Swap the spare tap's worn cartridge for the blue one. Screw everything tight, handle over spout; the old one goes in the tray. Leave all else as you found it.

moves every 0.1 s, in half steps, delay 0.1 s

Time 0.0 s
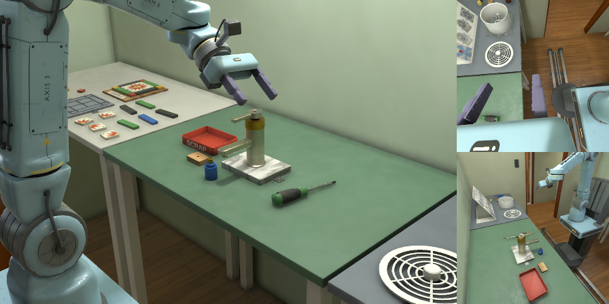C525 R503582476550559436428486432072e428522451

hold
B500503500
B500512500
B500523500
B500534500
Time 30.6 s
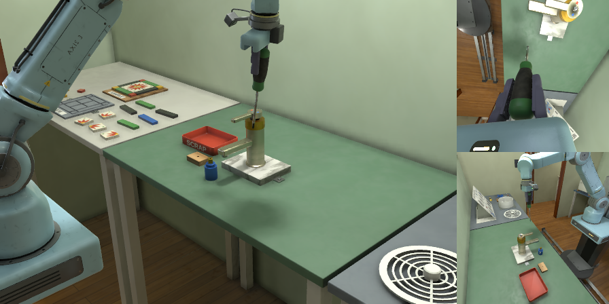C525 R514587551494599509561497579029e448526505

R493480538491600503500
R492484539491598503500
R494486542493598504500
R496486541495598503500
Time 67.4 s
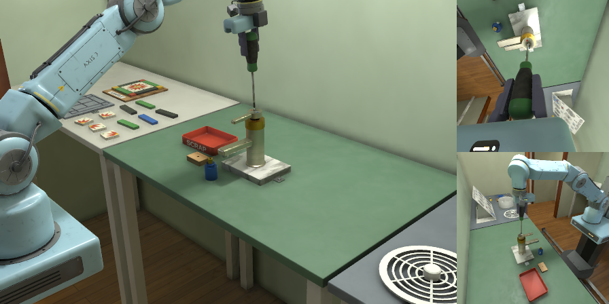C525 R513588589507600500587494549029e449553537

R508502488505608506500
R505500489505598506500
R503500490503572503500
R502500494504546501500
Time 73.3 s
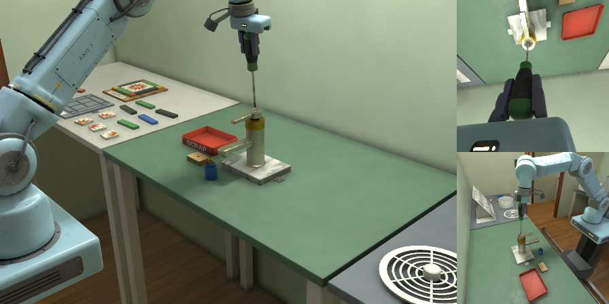C525 R508588589509599507447499585029e445540529

R513500506505610506500
R513500504505612506500
R514500502505610506500
R514500496505612506500
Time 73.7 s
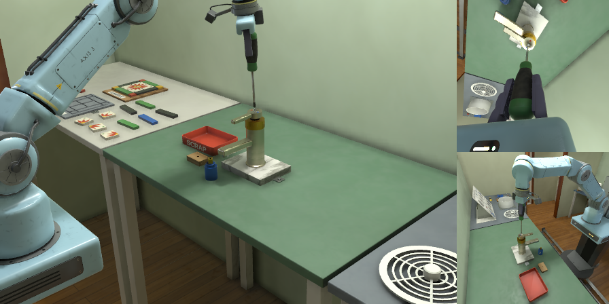C525 R511588590509600503528495596029e447547535

R512500493505614506500
R511500491505612506500
R511500491505610506500
R508500488505608504500
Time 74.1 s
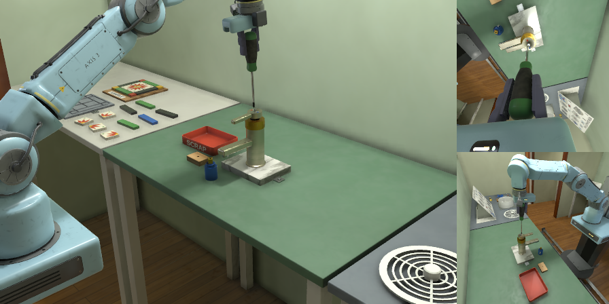C525 R513588589506600500591495540029e450554537

R506502487505600504500
R503498490505576504500
R502500494503548503500
R501500498502524501500
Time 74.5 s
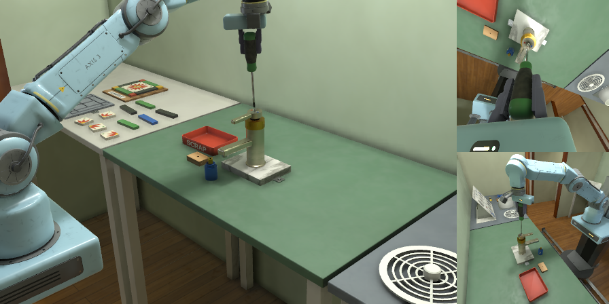C525 R514588586503600500596497472029e451554536

R501498498500506500500
R501500498
hold
hold
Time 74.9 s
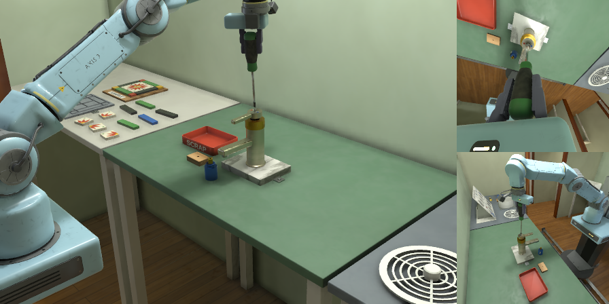C525 R514588586503600500595497469029e451554536

hold
hold
R499500502
R499502502
R499508502
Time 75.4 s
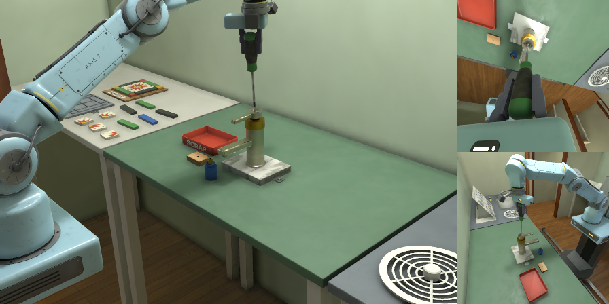C525 R514588587503600500595497470029e451554537

R498510501498498499500
R499510502499484498500
R499510504498464499500
R498510508496436499500
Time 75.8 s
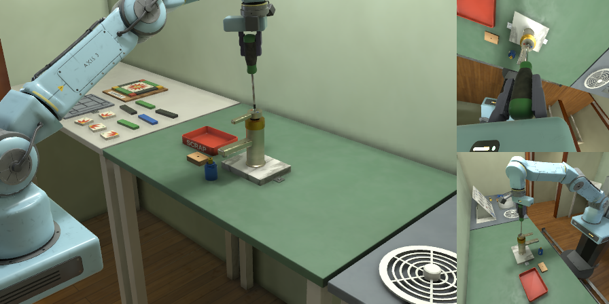C525 R514589587504600500598496482029e449553537

R497510512495408496500
R492510512495394496500
R492512512493390496500
R488512511493388496500
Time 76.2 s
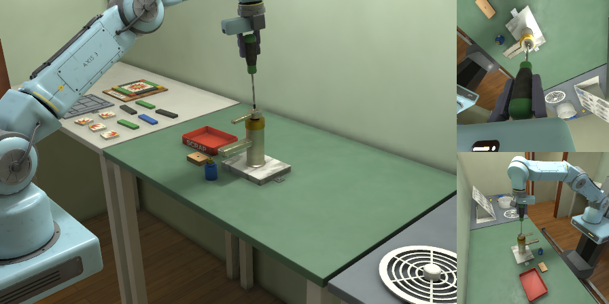C525 R512589590509600501578492563029e448551536

R488512507493386496500
R488512505492386498500
R487512502492388498500
R486512498493386496500
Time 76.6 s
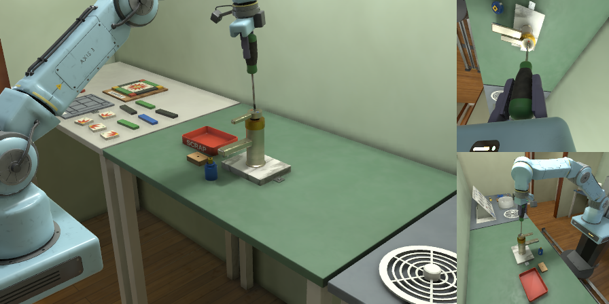C525 R510589590510599505503495600029e445544533

R487512494493388496500
R490512493492390498500
R492512491492392498500
R493512489493394496500
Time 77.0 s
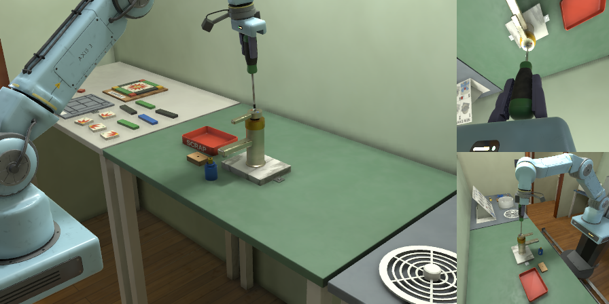C525 R507590589509599508428501569029e446539527

R495512488493398496500
R500510487495398496500
R502510486495396496500
R503510488495400496500
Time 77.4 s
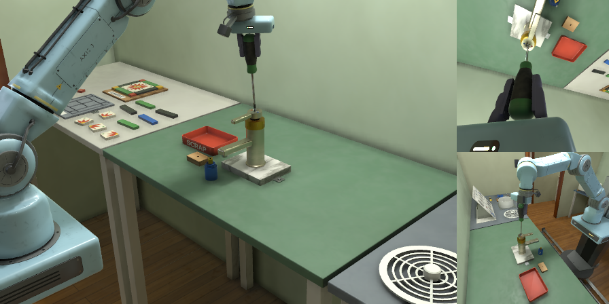C525 R507590586506599510401505510029e448537522

R505510489493400496500
R507510490495404496500
R509510490495406496500
R511510493495406496500
